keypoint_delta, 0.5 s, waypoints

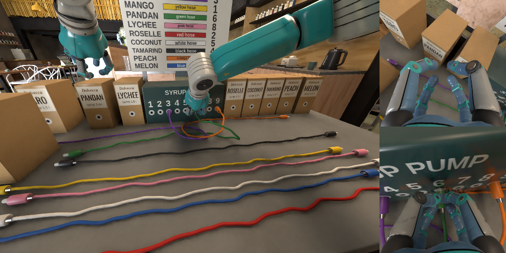R 22 186 512, -3 70 71, 73 51 -46, 6, tips 0 -6 120, 4 0 120, 0 14 122, -19 0 121. L -263 28 400, -42 66 62, 13 -64 76, 25, tips 0 19 123, 19 0 123, 0 -19 123, -20 0 124. Base. Head -20 27. Camera 249, 0 46 89, 100 0 0

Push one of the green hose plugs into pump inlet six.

R499500509505503498495496504t500522482i469500468m500466470r537500472 L499501501501503497502497504t500500500i500500500m500500500r500500500 B500500500
